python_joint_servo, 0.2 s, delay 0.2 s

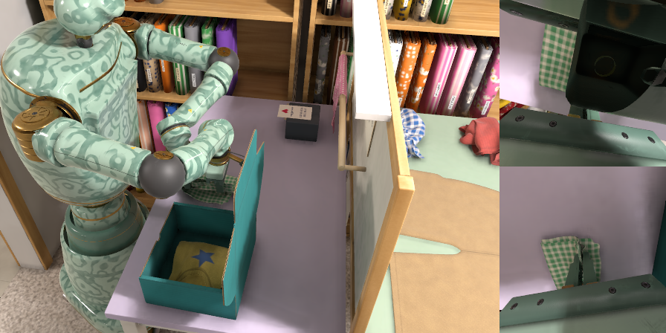R joints 103 20 -110 107 -116 78 64, 437 -36 43, -1 9 -100, 1 -100 -9, 4. L joints 95 0 -103 110 111 -105 145, 340 -38 44, 6 10 -99, 1 -99 -10, 3. Torso joints 250. Base. Camera 675 -936 944, -12 74 -66, 99 17 0
right.servo_j([1.800, 0.357, -1.919, 1.866, -2.019, 1.356, 1.124])
right.gripper.move(0.004)
left.servo_j([1.664, 0.001, -1.801, 1.912, 1.944, -1.831, 2.525])
left.gripper.move(0.003)
torso.move(0.250)
base.move(0.000, 0.000, 0.000)

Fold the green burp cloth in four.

right.servo_j([1.793, 0.364, -1.921, 1.873, -2.030, 1.344, 1.133])
right.gripper.move(0.000)
left.servo_j([1.664, -0.010, -1.810, 1.905, 1.943, -1.833, 2.532])
left.gripper.move(0.000)
